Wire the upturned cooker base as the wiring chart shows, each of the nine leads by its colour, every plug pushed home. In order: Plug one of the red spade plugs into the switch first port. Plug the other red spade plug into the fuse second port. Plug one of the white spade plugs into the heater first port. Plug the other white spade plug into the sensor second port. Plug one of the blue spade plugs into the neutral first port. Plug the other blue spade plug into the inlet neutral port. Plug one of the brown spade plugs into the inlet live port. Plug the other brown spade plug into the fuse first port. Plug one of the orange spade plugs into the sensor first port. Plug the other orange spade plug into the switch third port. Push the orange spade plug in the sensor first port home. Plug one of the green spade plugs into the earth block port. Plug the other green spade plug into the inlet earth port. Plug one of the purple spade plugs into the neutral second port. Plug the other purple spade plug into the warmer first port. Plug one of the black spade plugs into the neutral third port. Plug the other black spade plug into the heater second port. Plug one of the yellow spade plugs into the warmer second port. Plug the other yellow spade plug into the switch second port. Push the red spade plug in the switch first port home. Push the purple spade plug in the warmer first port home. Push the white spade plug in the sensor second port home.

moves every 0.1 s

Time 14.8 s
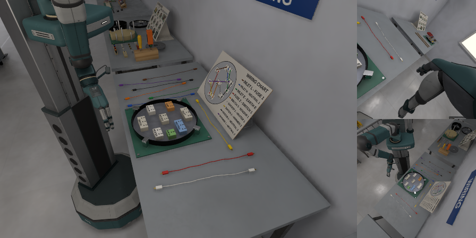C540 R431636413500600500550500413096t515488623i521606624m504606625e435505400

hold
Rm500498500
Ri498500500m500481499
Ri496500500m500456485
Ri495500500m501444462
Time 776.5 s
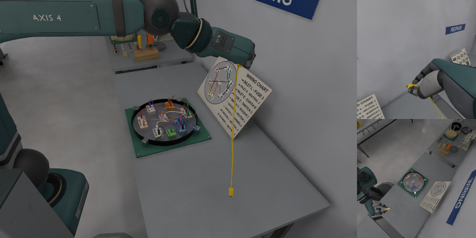C540 R541556371542567562583499445002t516535625i516558626m507544564e407529335

hold
hold
hold
Rt501507498i501493498
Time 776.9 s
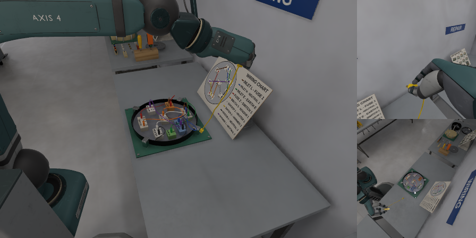C540 R541556371542567562583499445002t516535625i516558626m507544564e407529335

hold
hold
hold
hold
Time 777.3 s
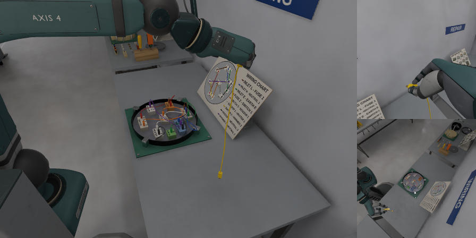C540 R541556371542567562583499445002t516535625i516558626m507544564e407529335

hold
hold
hold
R490502507500498500500
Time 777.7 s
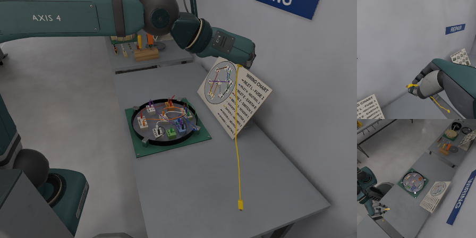C540 R541556371542567562584499445002t516535625i516558626m507544564e407529335

R478504516499495499500
R465508525499492500500
R457514530499491501500
R458527530498491505500t501509497i501491497
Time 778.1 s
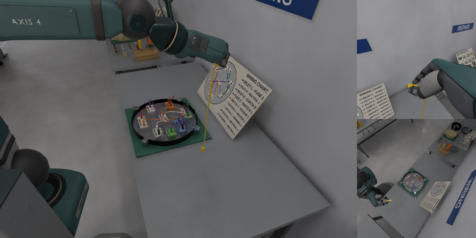C540 R526561381535568565589498454002t516535625i516558626m507544564e398529333

R463538527497491508500t502511497i502490497m500501499
R472545522497493507500t502512496i502488496
R479547517499495503500t501513496i502487496
R486548511501496498500t501511496i502488496
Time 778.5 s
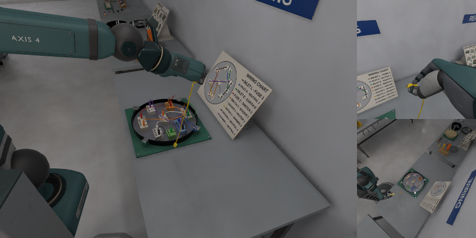C540 R515579388525571566592503462001t517535624i516558626m507545563e393530331

R490548508502497495500t500507498i501493498
R491546509503497494500
R488542512503496495500
R483537517502495497500m500499501
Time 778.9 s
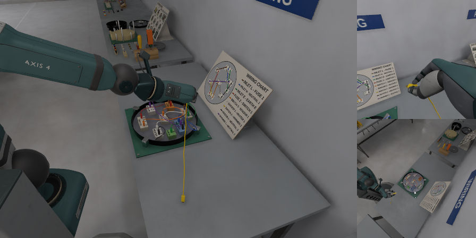C540 R510598393527567569594497466002t517535624i516558626m507545563e395530331

R479534520501494499500
R476532522500493500500
R475532522500492500500
R474531523499492501500t500508498i501492498
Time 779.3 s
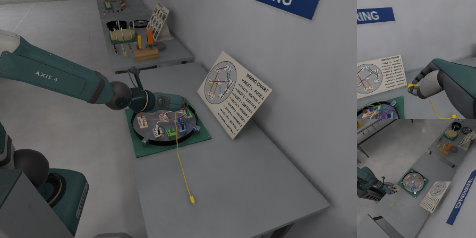C540 R501611401520567572597496476002t517535624i516558626m507544564e398529332

R474531523499492502500i501493498
R473531526498491504500t501509497i502491497
R471531529496490506500t501510497i502490497m500501499
R470530530495489506500t501512496i502488496
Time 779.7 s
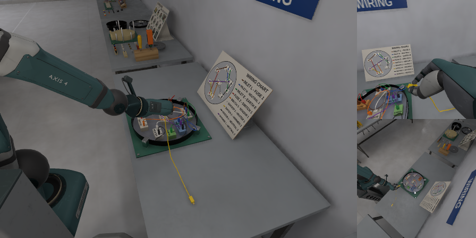C540 R489624411507571570599502489002t517535624i516558626m507545564e404529335

R468531530495489507500t501513496i502487496
R468532531495489507500t501515495i502486495
R468533532495489507500i502485495
R467534533494489506500i502485494
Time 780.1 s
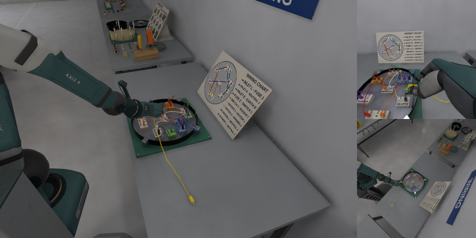C540 R476638423490576565599510503001t517535624i516558626m507545563e412530343

R466535532495488505500
R464535533498488502500
R463534535502488499500
R460534537508487495500
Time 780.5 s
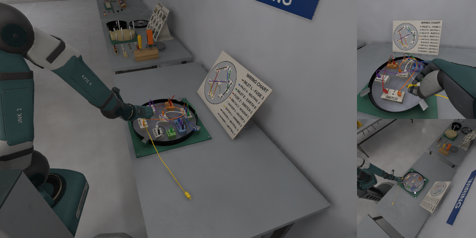C540 R462652436479576561597511520001t516535624i516557626m507545563e419534357

R458533537512487493500
R460534531513488493500
R466535524512490494500
R478537514508494497500
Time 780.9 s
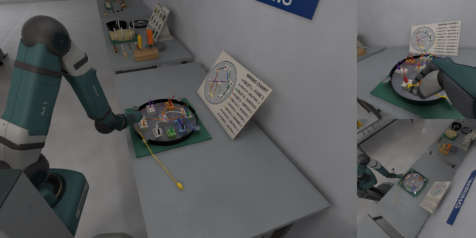C540 R447666448476568569593498536001t516535624i516557626m507545563e425545379

R490537507
R497529502502499500500t502513496i502488496
R499520500t501509497i501493498m500500499
R499510500t501508498i501494498
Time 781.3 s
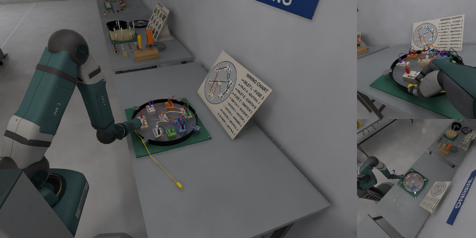C540 R446677449475567570593496537002t517535624i516558626m507545563e430557391

Rm500500501
hold
hold
R501501500499501502500t501506498i501494498m500499501
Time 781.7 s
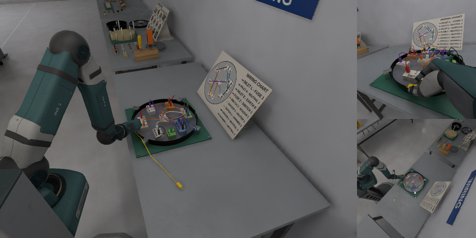C540 R446677449475567570593497537002t517535625i516558626m507545564e430557392

R501503500499502503500t500505499i500495499m499499502
R501504500499501503500m499499503
R500505500
R500505500m500500502
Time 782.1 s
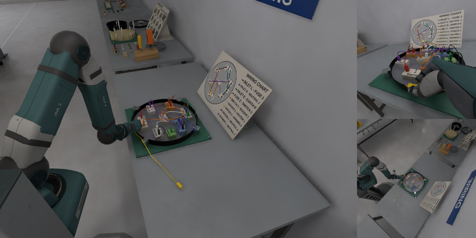C540 R446678449474567570594500535002t517535625i516559626m506544567e430558392

R500506500
hold
R501503500500500500500
hold
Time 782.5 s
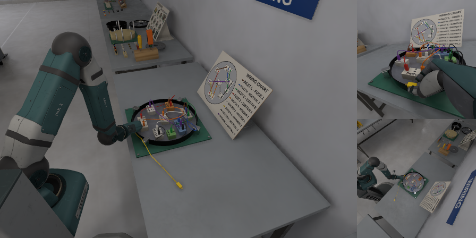C540 R446679449474567570594500535002t517535625i516559626m506544567e430559393

hold
R500501500t499505498m500500501
hold
Rt499504498i501495498
hold
R500499500t499506498i501494498m500500501
R501490500t500512496i502488496
R501480500499499499500t500518494i503483494m500500498
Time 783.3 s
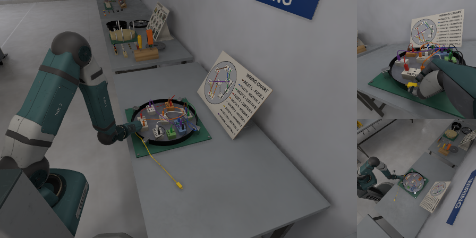C540 R446678449474567570594500535002t517535624i516558626m506544569e430558392

R502471503497496494500t500512496i502489496m500500497
R503469508494491488500t500510497i501491497
R506475516489484478500m500500497
R508483522485477470500t500509498m500500497
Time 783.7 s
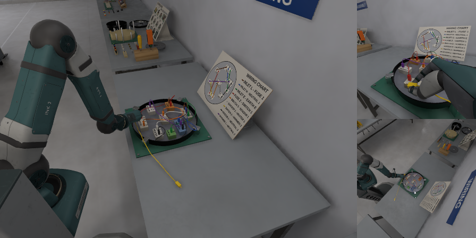C540 R448667451478577561588488547001t517535624i516558626m506544566e426548383

R510487525483474465500
R512489525483473464500t501511497i502489497m500501498
R513490524484473463500t501513496i502487496
R514491525484472463500t501515495i503485495
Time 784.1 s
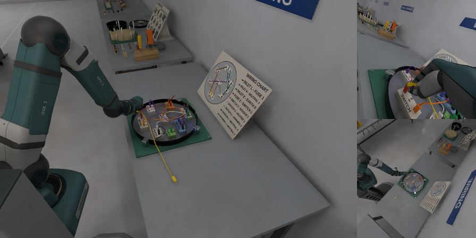C540 R454663461504593536551467579002t517535624i516558626m506545563e424546381

R516491525483472463500t501516494i503483493
R517491526483472464500t501518493i503482492
R518492527484472464500t502520492i503480491
R518494527485473465500i503481492
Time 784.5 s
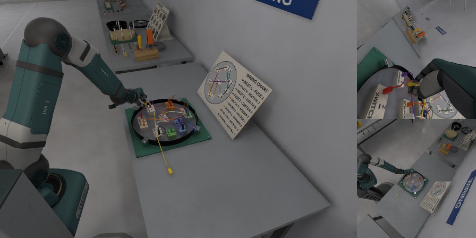C540 R462660471541588522499476597001t517536624i516557625m506545563e424548383

R515495523487478471500
R510496517491483478500
R505498509495491488500
hold
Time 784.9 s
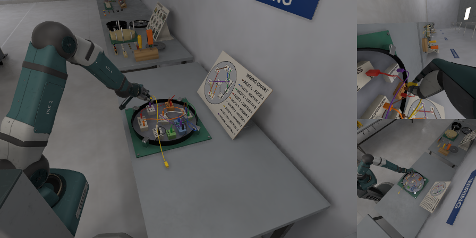C540 R468658478562575524470495595001t517536624i516558626m506545563e425550386

Rt500514496i503486495
R500499500501500500500t499509497i501491497
hold
R500500500i501491497
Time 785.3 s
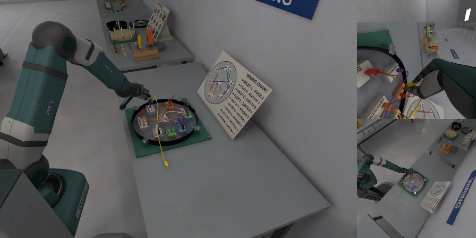C540 R468658478562574524470495595002t517535624i516558626m506545563e425550386

hold
hold
R499509499500499499500
R499519498
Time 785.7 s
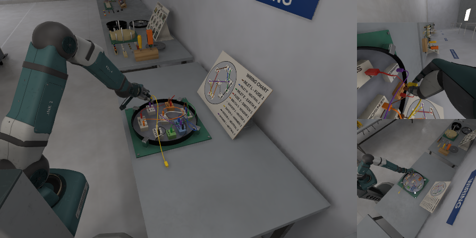C540 R468659478563574524470495595002t516535624i516558626m506545563e425551387

R499529498499499498500
R499532498499499498500
R498526500500499499500
R498516504
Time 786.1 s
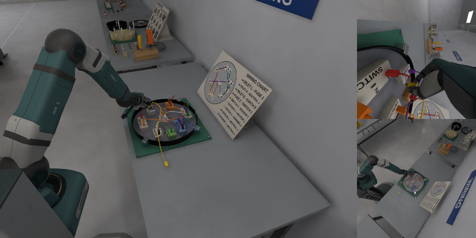C540 R467671478564573525468496595002t516535624i516558626m506545563e427557393

R497507509500499500500
R495503512500498500500
R495500513
R496500510500498500500
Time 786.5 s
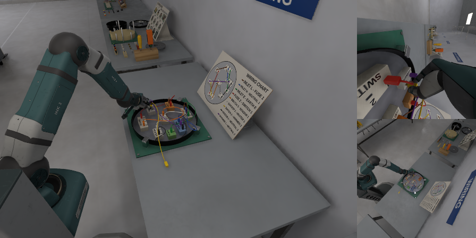C540 R466672482563573526466496594002t516535624i516558626m506545563e427560396

R498500506
hold
hold
hold
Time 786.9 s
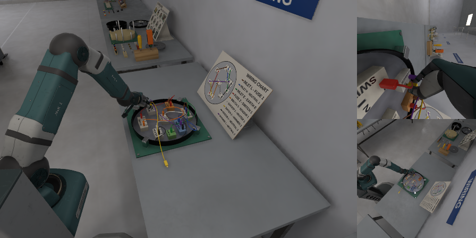C540 R465672484563573526465496594002t516535624i516558626m506545563e427560396

hold
hold
hold
hold
hold
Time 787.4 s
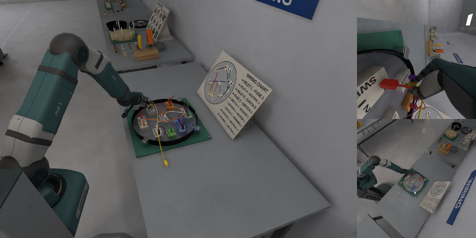C540 R465672484563573526465496594002t516535624i516558626m506545563e427560396

R500500500500501502500
R500502501500502503500
R501504501
R500505500
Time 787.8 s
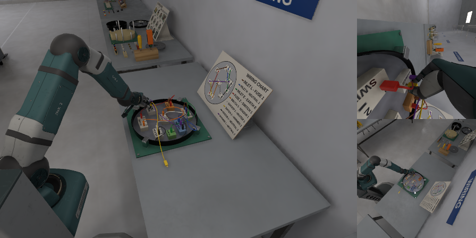C540 R466673484562574525467495594002t516535624i516558626m506545563e427561397

R500504500
Rt500510497i502489496
Rt500512496i502487495
Rt501514496i503485495
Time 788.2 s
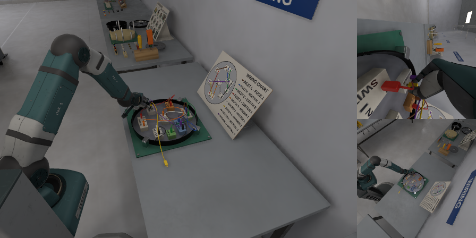C540 R465674484562574525467495594001t515535624i516558625m506545563e427561397

Rt502516495i503483494
Rt502518494i503481493
Rt502519493i503479492
hold
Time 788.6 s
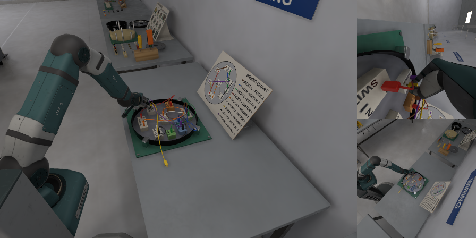C540 R465674484562574525467495594001t515536624i516558626m506545563e427561397

hold
Rt502520493i504479491
hold
Rt502521492i504478490
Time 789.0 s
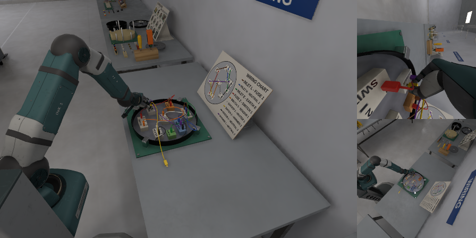C540 R465674484562574525467495594001t515536624i516558626m506545563e427561397

R500502499501501502500t502522491i504477490
R500503499502503503500t503522491
R501504498504503503500
R501506497505504504500
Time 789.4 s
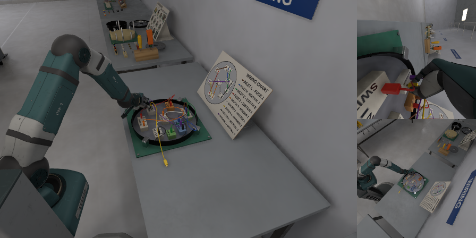C540 R465674484560575527471489595000t514537624i518558626m506545563e427562397

R501507497505504504500
R501508498504503503500
R501509498503503503500
R501510498503502503500
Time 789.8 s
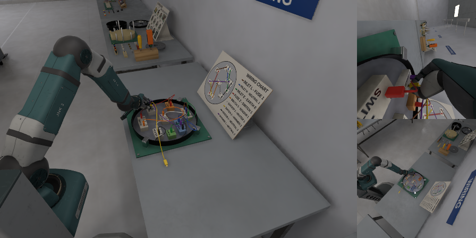C540 R465675484558576529476482595000t511538623i518559626m506545563e428563398

hold
hold
hold
hold
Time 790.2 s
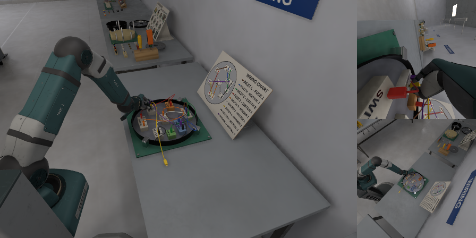C540 R465675483558576530476480595000t510539622i518559626m506545563e428564398

hold
R500504499t507518493
R500502499t507511497i501483493m500499503
Rt506499500i500495497m500499506
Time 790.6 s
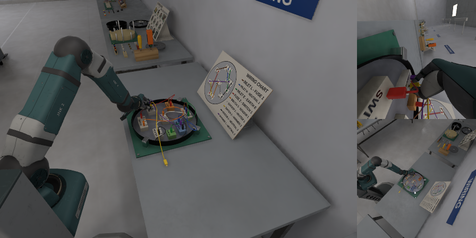C540 R465675483558576530476481595000t510539623i518559626m506545564e428563398

R500501500497499499500t506492502i499503499m500498508
R500493502489494495500t505492502i498504500m500500506
R500484505482489491500t504493501i498504500m500500506
R501482504486491493500t501497500i498504500m500500502
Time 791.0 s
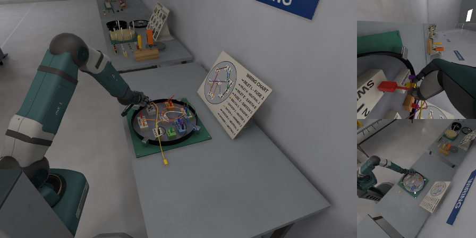C540 R465671484561575523466498594008t516530625i516562625m506544573e427560396

R500488502494496497500i498504500m500500502
R500495500t499501500i499501500m500500501
Ri500499500
hold
hold
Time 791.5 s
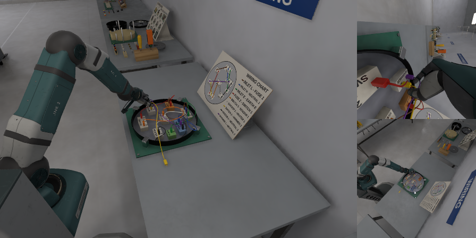C540 R465669484562575522465501594008t515531624i515563625m507544574e426558395

Rt500505500i501495500
hold
Rt500505500i500495500
Rt500505500i500495500
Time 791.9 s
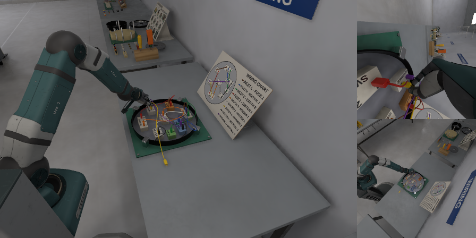C540 R465669484562575522465501594000t515536624i516558625m507544574e426558395

Rt500505500i500495500
Rt500505500i501495500
Rt500505500i501495500
Rt500506500i501494499
